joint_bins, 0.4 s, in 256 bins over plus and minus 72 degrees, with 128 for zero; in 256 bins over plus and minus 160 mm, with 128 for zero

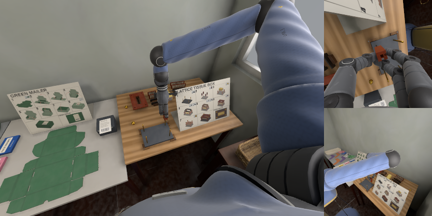R joints 107 40 -118 121 -72 10 8, 601 -211 981, -15 -3 -99, -93 35 13, 0, tips 0 -12 174, 15 24 179, -15 -3 173. Torso joints 773. Base. Head -19 48. Camera 131 -32 1587, 63 -22 -75, -33 -94 0

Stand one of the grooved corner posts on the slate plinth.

128 127 128 128 128 128 129 0 128 128 128 128 128 128 128 128 128 128 128 128 128 128 128
